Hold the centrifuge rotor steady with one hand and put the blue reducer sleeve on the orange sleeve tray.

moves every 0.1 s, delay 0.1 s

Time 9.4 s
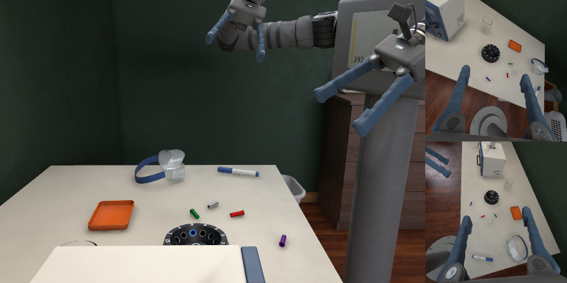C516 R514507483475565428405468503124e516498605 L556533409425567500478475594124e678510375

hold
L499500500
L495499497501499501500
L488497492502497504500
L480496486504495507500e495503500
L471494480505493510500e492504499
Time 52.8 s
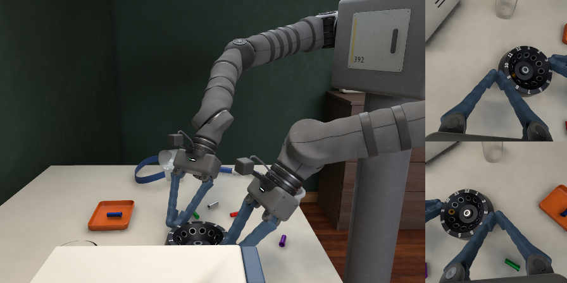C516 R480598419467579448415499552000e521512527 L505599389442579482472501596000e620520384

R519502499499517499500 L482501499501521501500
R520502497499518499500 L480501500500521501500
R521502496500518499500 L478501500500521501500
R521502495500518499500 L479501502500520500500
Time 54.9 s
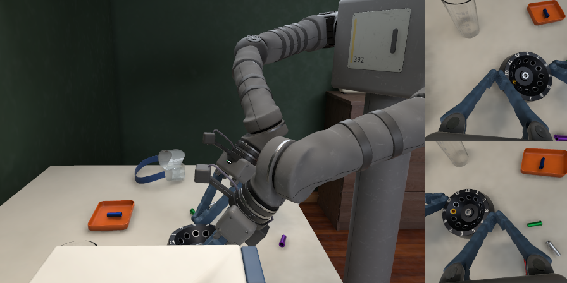C516 R493597422444579475459500591000e528510514 L491597384442579521535500594000e604521394

R505459511500500500540 L508459500500500500540
R511456518500500500540 L518456507500500500540
R519458529500500500540 L530457515500500500540
R525462536501500500540 L539461519500500500540
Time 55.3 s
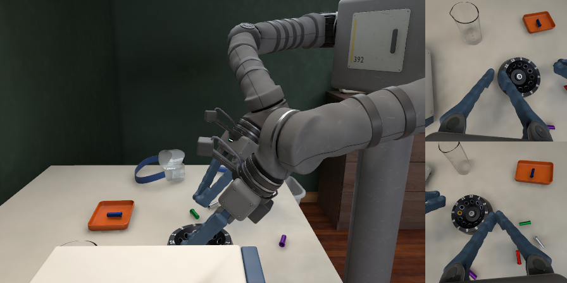C516 R494584426443578474459501591002e523500519 L493585383442579521534501594023e610514388

R527467539501501499540 L543466522501500500538
R526472538501501499538 L542470521
R522477531 L534476517501501499500
R516482524 L525481513
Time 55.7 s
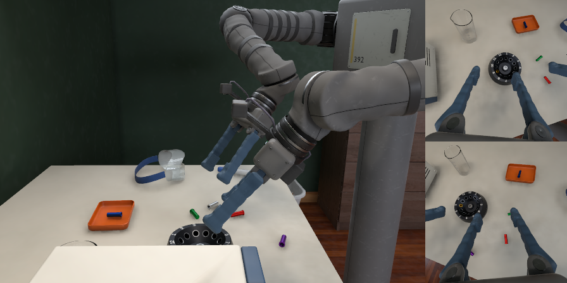C516 R503572438444578474459501591080e517488529 L506572390442579520534501594079e626505377

R509489514 L515489508
R504495507
hold
hold
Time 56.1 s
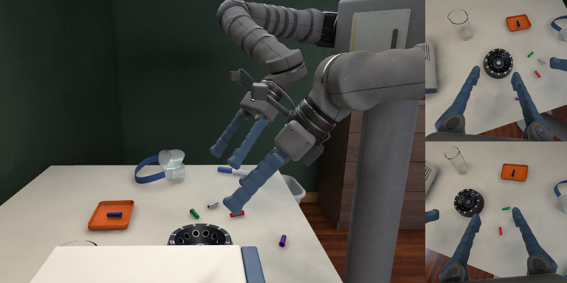C516 R507567444444578474460501591080e516483532 L513567393442579520534501594079e633502375

hold
hold
hold
hold
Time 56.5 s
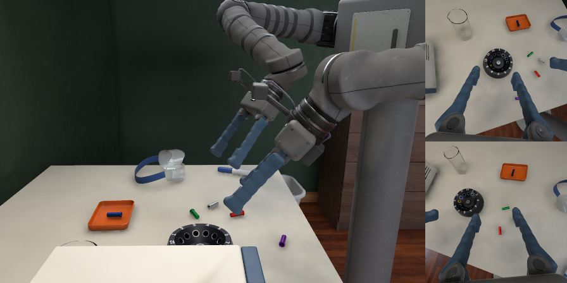C516 R507567444444579475460501592080e516483532 L513567393442579521534500594079e633502375

hold
hold
hold
hold
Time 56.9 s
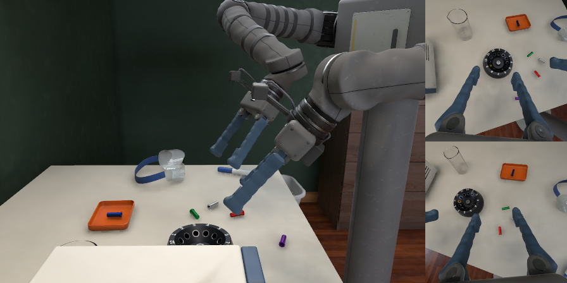C516 R507567444444579475460500592080e516483532 L513567393442579521534500594079e633502375

done
